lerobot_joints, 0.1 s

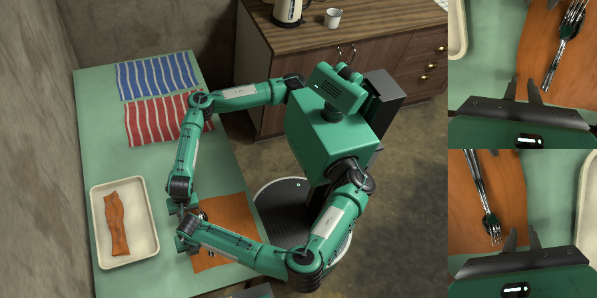R joints 91 5 -92 71 92 -87 -22, 640 74 838, 0 2 -100, 100 -2 0, 24. L joints 108 37 -118 90 107 -72 -44, 644 216 839, -1 -5 -100, -100 2 1, 23. Torso joints 493. Base. Camera 721 729 2139, -20 -56 -80, -95 31 2
{"right_j1.pos": 91.0, "right_j2.pos": 4.6, "right_j3.pos": -92.2, "right_j4.pos": 71.4, "right_j5.pos": 91.7, "right_j6.pos": -87.1, "right_j7.pos": -22.1, "right_grip.pos": 22, "left_j1.pos": 108.2, "left_j2.pos": 36.9, "left_j3.pos": -117.7, "left_j4.pos": 90.3, "left_j5.pos": 107.1, "left_j6.pos": -72.1, "left_j7.pos": -43.9, "left_grip.pos": 21, "t1.pos": 493.4, "forward.pos": 0.0, "left.pos": 0.0, "turn_left.pos": 0.0}

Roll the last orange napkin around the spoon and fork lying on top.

{"right_j1.pos": 89.9, "right_j2.pos": 4.8, "right_j3.pos": -92.7, "right_j4.pos": 72.2, "right_j5.pos": 90.8, "right_j6.pos": -86.2, "right_j7.pos": -21.3, "right_grip.pos": 22, "left_j1.pos": 107.1, "left_j2.pos": 37.3, "left_j3.pos": -117.9, "left_j4.pos": 90.9, "left_j5.pos": 106.0, "left_j6.pos": -70.9, "left_j7.pos": -43.5, "left_grip.pos": 21, "t1.pos": 493.4, "forward.pos": -0.1, "left.pos": 0.1, "turn_left.pos": 0.0}
